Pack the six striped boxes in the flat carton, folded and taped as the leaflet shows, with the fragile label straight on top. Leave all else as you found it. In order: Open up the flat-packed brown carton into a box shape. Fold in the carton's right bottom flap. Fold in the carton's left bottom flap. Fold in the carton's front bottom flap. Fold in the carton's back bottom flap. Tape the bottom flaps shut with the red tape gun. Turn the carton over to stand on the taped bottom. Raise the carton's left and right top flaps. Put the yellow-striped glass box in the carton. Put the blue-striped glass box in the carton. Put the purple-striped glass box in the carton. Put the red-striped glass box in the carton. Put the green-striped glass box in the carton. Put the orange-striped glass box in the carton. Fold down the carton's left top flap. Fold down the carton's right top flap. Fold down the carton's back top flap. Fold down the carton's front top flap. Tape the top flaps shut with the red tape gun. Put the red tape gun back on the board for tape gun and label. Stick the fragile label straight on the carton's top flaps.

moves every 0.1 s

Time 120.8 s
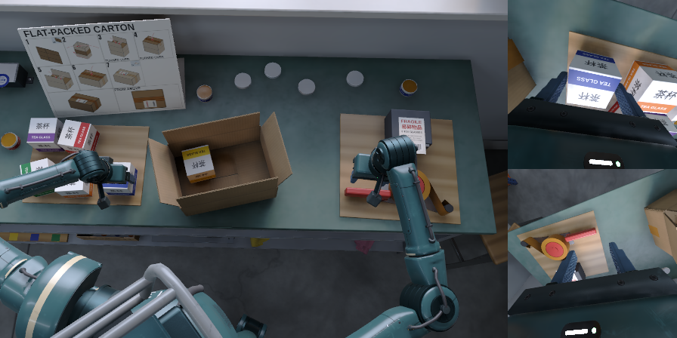C572 R575751323500600500401500512061e588710250 L406793339500599514400500503088e348709294

hold
L500500500500500500497
hold
L500500500500500500497
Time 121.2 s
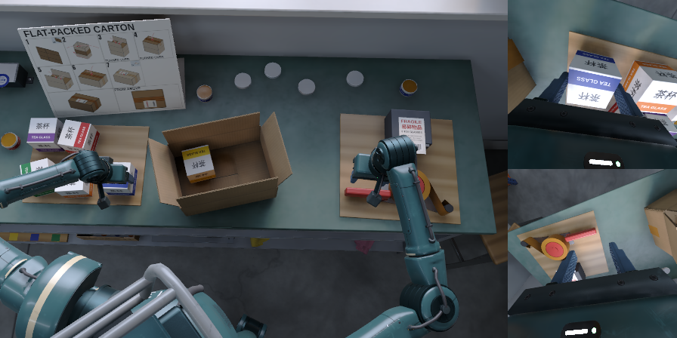C572 R575751323500600500401500512061e588710250 L406793339500599514400500503082e348709294

hold
L500500500500500500497
hold
L500499500500500500497
L500493500
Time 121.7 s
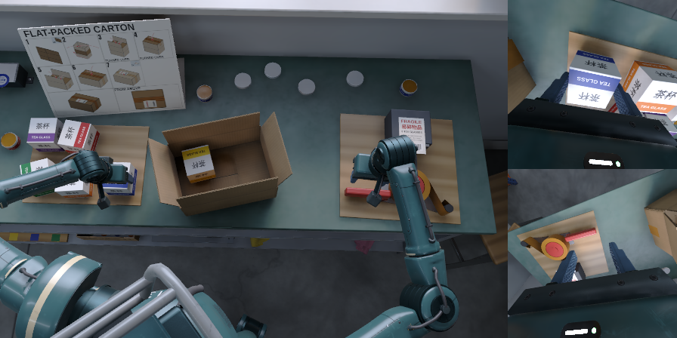C572 R575751323500600500401500512061e588710250 L406793339500599514400500503079e348709294

L500484500
L500470500
L501458501
L503452501
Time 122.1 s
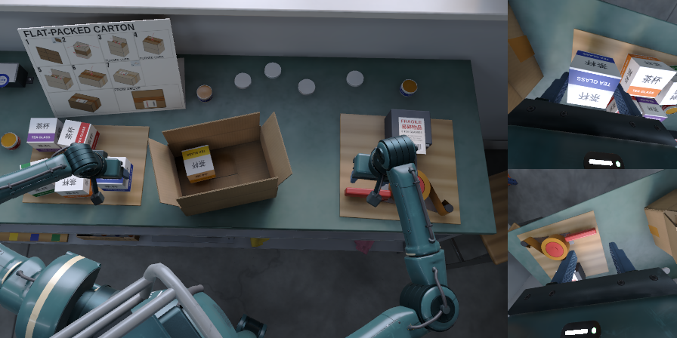C572 R575751323500600500401500512061e588710250 L406779339500599514400500503079e347705291

L505450501500499500500
L509449502
L513450502500499500500
L517451503500499500500e508495515
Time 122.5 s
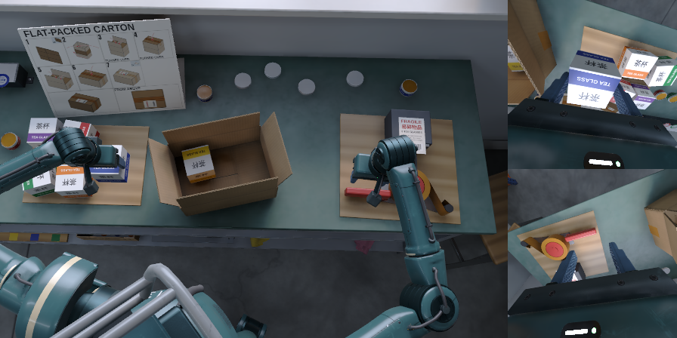C572 R575751323500600500401500512061e588710250 L411757340500599514400500502079e347703291

L519452504500498500500e511494520
L522456504500497500500
L525462504
L532472506500497500500
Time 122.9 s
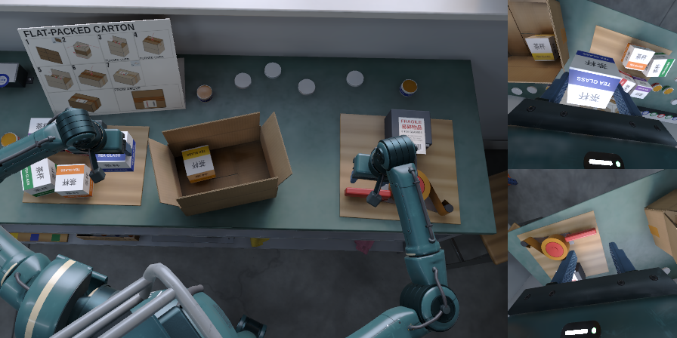C572 R575751323500600500401500512061e588709249 L421739341500599514400500499079e353701301

L540483507501496500500
L547493507501496500500e538498537
L550498508500496500500e542498535
L552500508500495500500e545499533
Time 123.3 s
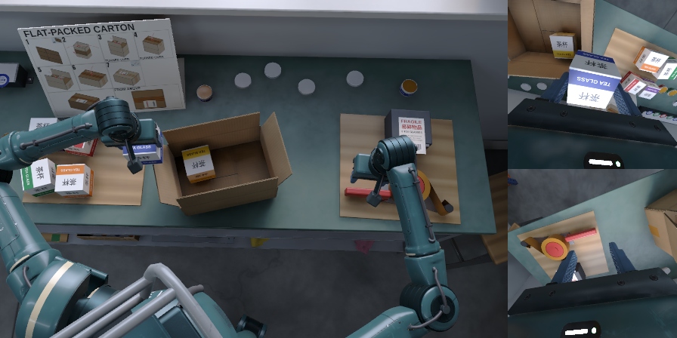C572 R575751323500600500401500512061e588710250 L441736345499599513400500492079e369700316

L552500508501495500500e547499528
L551500508501495500500e547498524
L551500508501495500500e549498520
Re500501500 L552500508501496500500e548491515
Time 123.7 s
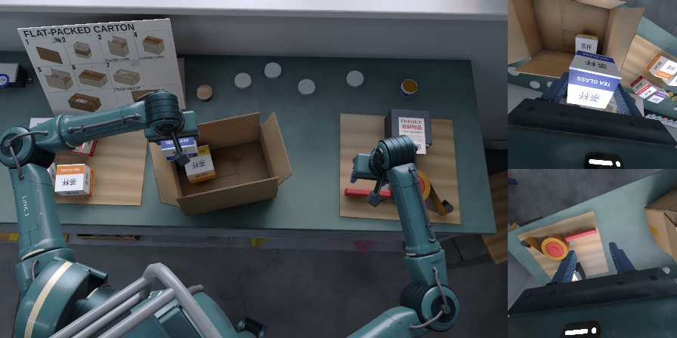C572 R575751323500600500401500512061e588709249 L460736348497599514401499485079e390700327

L552500508500496499500e548486511
L551499508501495499500e548487507
L549500508501495500500
L545505507501496500500
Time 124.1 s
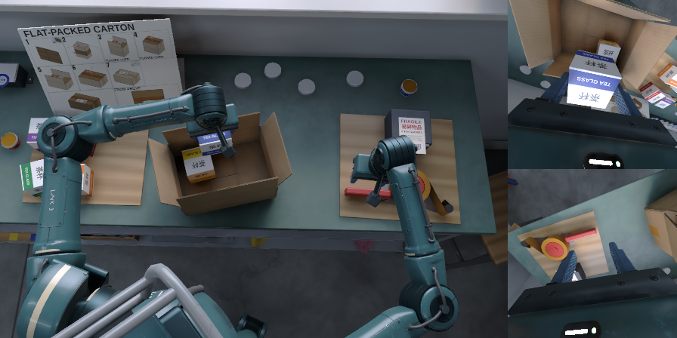C572 R575751323500600500401500512061e588710250 L485737351496599513403499478079e411695330

L538513506500497499500
L524524504
L512531503
L504528501501500500500
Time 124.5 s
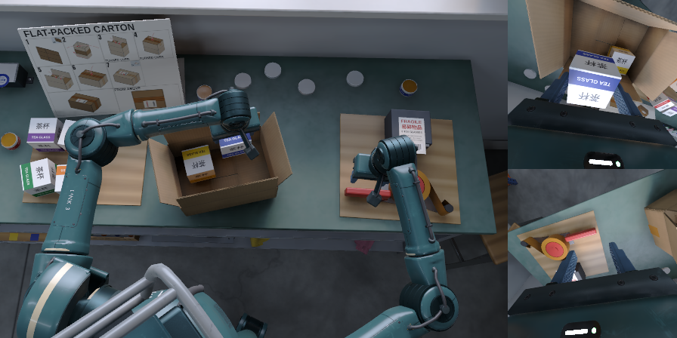C572 R575751323500600500401500512061e588710250 L494746353496599513403500476079e423699330

L500521500
L500510499
hold
hold
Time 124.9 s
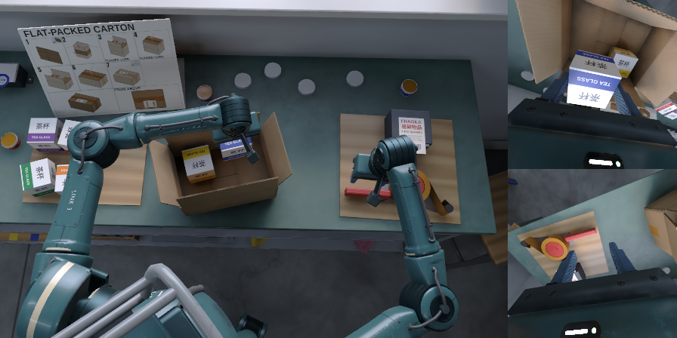C572 R575751323500600500401500512061e588710250 L494751353496599514403500475079e423702330

L500507502
L499516504499501500500
L499529507
L499537509499502500500e503515499
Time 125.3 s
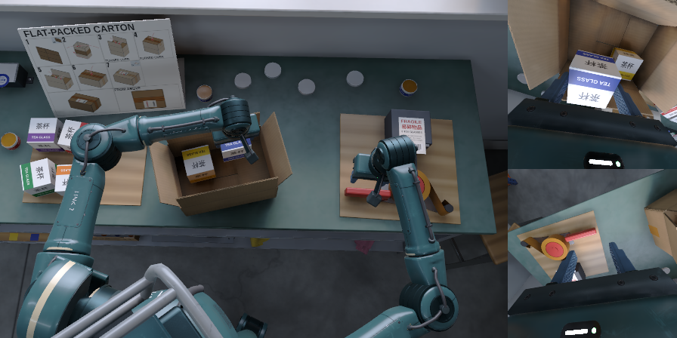C572 R575751323500600500401500512061e588710250 L494758354496599513403499476079e423706330

L499541507499502501500e504515498
L500538504
L500536502
L500534501
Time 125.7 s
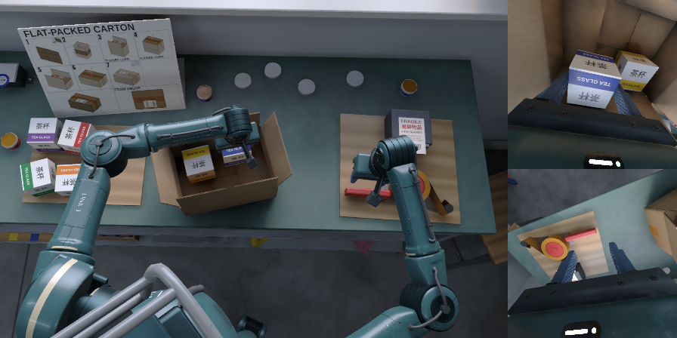C572 R575751323500600500401500512061e588710250 L494777357495599512403498478079e425713329

L499532500
L499531499
L496525499
L491519498
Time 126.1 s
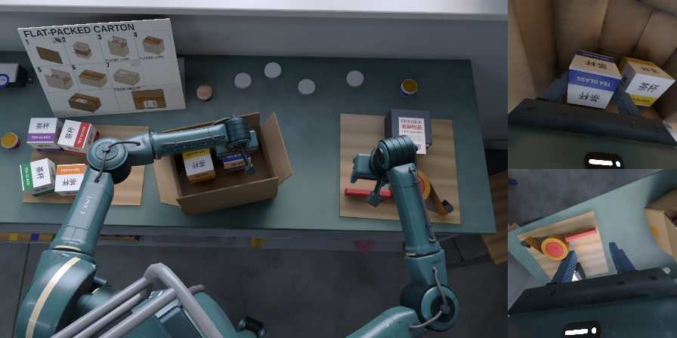C572 R575751323500600500401500512061e588710250 L493789356496599512403498478079e425720327

L485511497
L482505495
L480501495e479497502
L481500496e481496502
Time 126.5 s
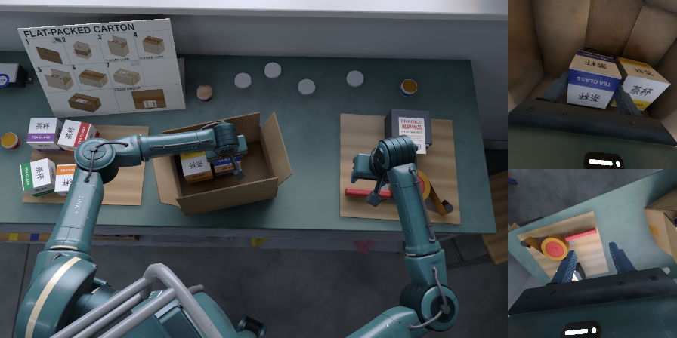C572 R575751323500600500401500512061e588709250 L485792355496599512403498478079e418721328

L485499497499500500500e485497501
L491500498
L499499500
L505500501
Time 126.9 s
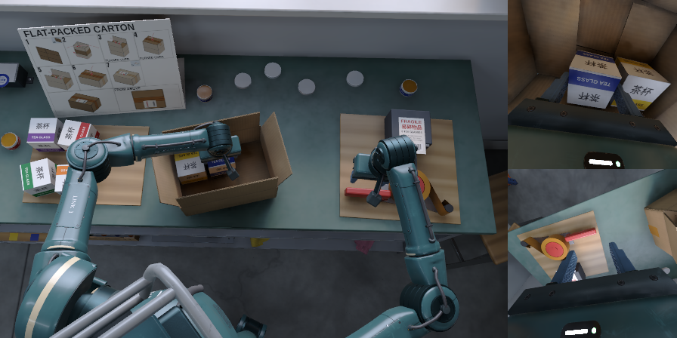C572 R575751323500600500401500512061e588709250 L482792354496599511402498478079e414720328

L511499502
L516500503
L520500504
L521500504
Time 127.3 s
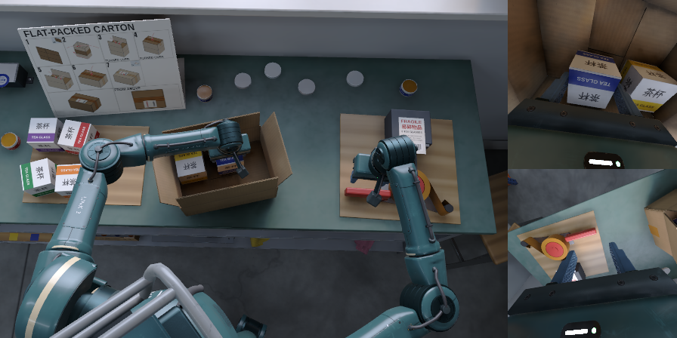C572 R575751323500600500401500512061e588709249 L489792356496599511402498478079e421721328

L521499505
L521499505
L520499505
L518500504
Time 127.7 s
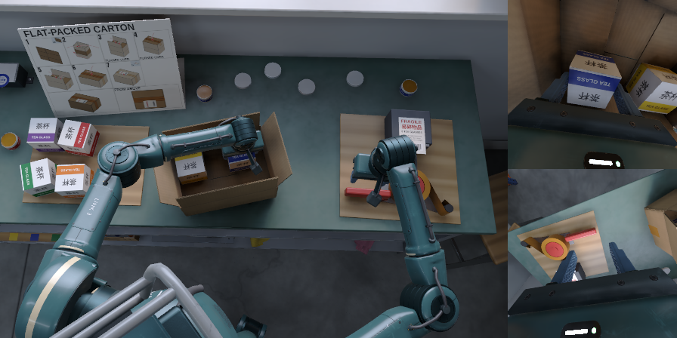C572 R575751323500600500401500512061e588709250 L497792358496599511403498478079e431722326

L514500503
L509500502
L504501501
L501502500501500500500
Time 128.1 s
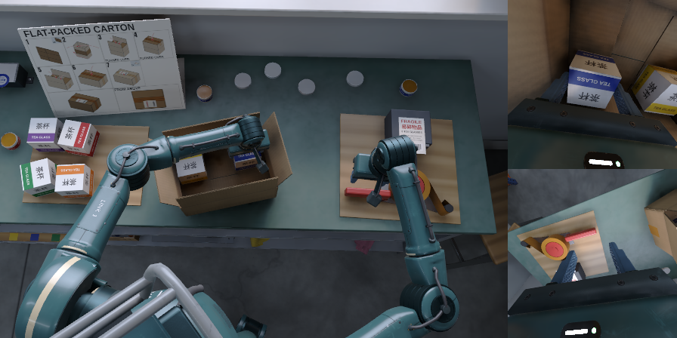C572 R575751323500600500401500512061e588709250 L501793358496599511403498478079e436722324

L500503500
L500503500
hold
hold
L500502500500500500507
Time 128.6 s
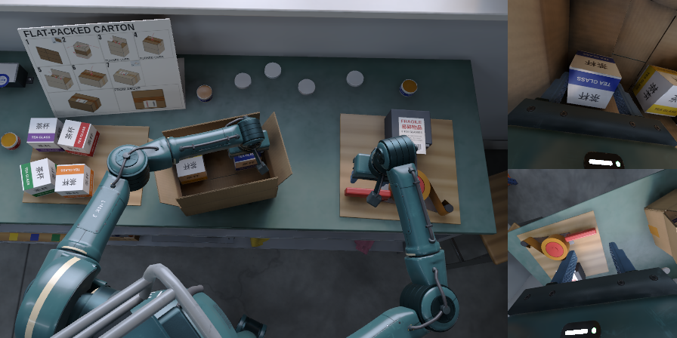C572 R575751323500600500401500512061e588709250 L501793358496599512403498478079e436722324

hold
hold
hold
L500499500
L500494500
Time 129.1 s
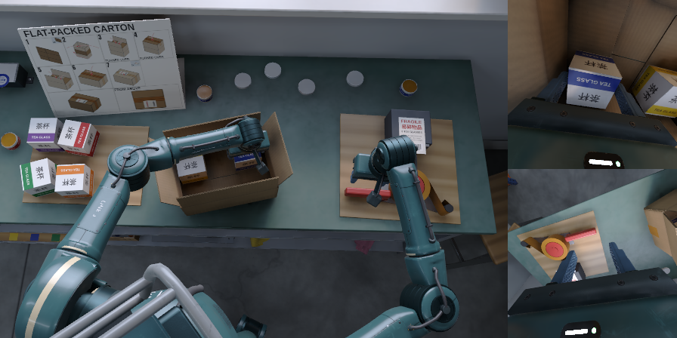C572 R575751323500600500401500512061e588709249 L501794358496599512403498478086e436723324

L500488500
L500476499e496485506
L500465498
L501454498
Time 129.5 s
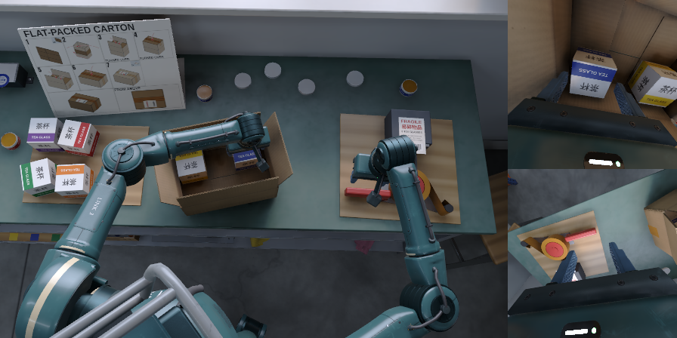C572 R575751323500600500401500512061e588709250 L501784358496599512402499478086e434717326

L501449497
L500446497
L498449497500501500500
L489458499499504500500e487478505
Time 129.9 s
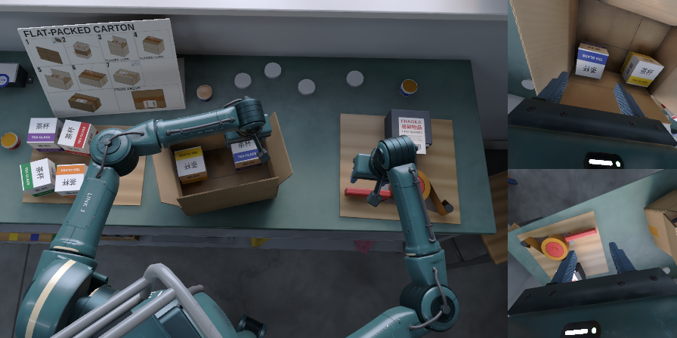C572 R575751323500600500401500512061e588709250 L501762357496599512402499479086e431707329

L477470501499508500500e474481506
L462483504499512500500
L452494506499515500500
L447499508500517500500
